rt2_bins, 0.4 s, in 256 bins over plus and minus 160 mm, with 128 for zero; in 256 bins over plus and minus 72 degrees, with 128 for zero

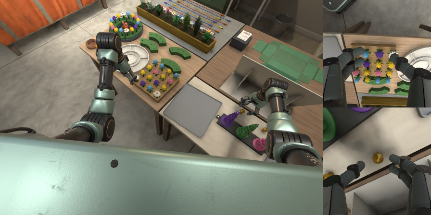R 523 -468 64, 0 0 -100, 89 45 0, 46, tips 0 -32 146, 12 31 146, -12 31 146. L 556 230 229, 9 -7 -99, 59 81 -1, 50, tips 0 34 146, 12 -33 147, -12 -33 147. Base. Camera 116 5 815, 43 5 -90, 10 -99 0

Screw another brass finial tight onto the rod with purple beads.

0 128 127 119 127 128 141 181 128 132 128 128 125 128 128 125 128 128 128 128 128 128 128 154 128 128 128 128 128 128 128 128 128 128 128 128
